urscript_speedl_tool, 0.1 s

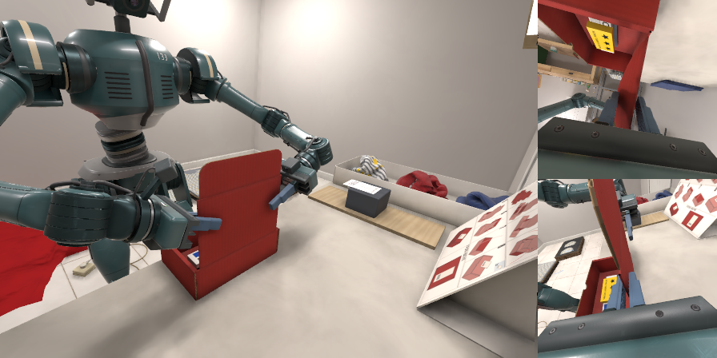R -90 256 410, 63 41 67, 73 0 -68, 7. L 16 259 521, -64 43 -64, 71 0 -70, 30. Base. Camera 1223, 3 37 93, 100 -7 0

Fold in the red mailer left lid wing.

speedl(in_tool([0.000, 0.000, 0.000, 0.00, 0.00, 0.00]), a=5) # right
rq_move(245) # right
speedl(in_tool([0.000, 0.000, 0.000, 0.00, 0.00, 0.00]), a=5) # left
rq_move(169) # left
set_base([0.000, 0.000, 0.00])
